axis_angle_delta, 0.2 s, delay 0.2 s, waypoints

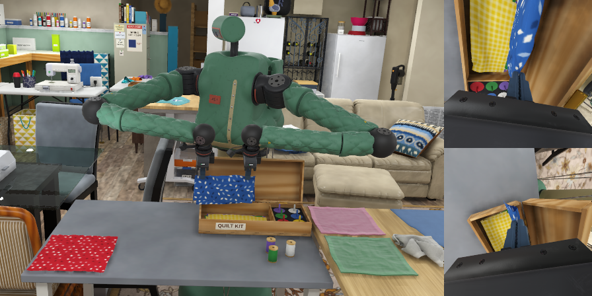R 494 80 206, -32 -16 -94, -84 -42 35, 2. L 408 247 210, -31 -16 -94, -83 -43 35, 2. Base. Camera 2055 880 836, -87 -40 -28, -43 90 5

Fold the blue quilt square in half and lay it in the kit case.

right position: -2.1 2.9 -0.3; rotation: -0.43 0.90 -0.03 1.1; gripper: 0.2
left position: -2.1 2.9 -0.3; rotation: 0.54 -0.84 -0.02 2.3; gripper: 0.1
base: 0.0 0.0 0.0
